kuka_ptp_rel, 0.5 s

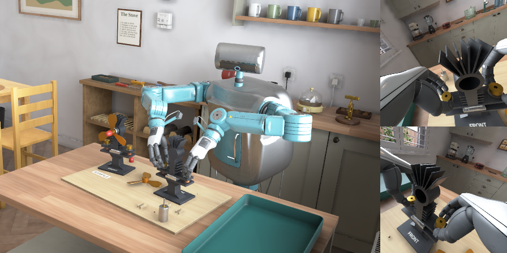R joints 101 9 -86 81 78 -51 52, 560 127 129, -22 35 -91, 86 52 -1, 28, tips 14 25 124, 21 69 126, 4 68 125. L joints 121 59 -107 132 54 -81 123, 523 236 131, 22 -27 -94, -78 -63 0, 27, tips 16 -27 124, 21 -69 126, 4 -69 125. Torso joints 198. Base. Camera 1312 1338 707, -55 -78 -29, -83 56 7

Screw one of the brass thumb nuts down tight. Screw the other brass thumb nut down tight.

R: PTP_REL {A1 -3.03, A2 -4.92, A3 6.55, A4 -14.72, A5 16.60, A6 -6.90, A7 -34.07}
R: GRIP(15.2)
R: SET_thumb({thumb_x 0.6, thumb_y 7.9, thumb_z 0.0})
R: SET_index({index_x 0.0, index_y -7.4, index_z 0.1})
R: SET_middle({middle_x 0.0, middle_y -6.5, middle_z 0.1})
L: PTP_REL {A1 -1.67, A2 -8.30, A3 1.83, A4 -2.68, A5 3.92, A6 -13.49, A7 17.85}
L: GRIP(15.6)
L: SET_thumb({thumb_x -0.7, thumb_y -6.0, thumb_z 0.0})
L: SET_index({index_x 0.1, index_y 7.3, index_z 0.1})
L: SET_middle({middle_x 0.0, middle_y 7.2, middle_z 0.0})
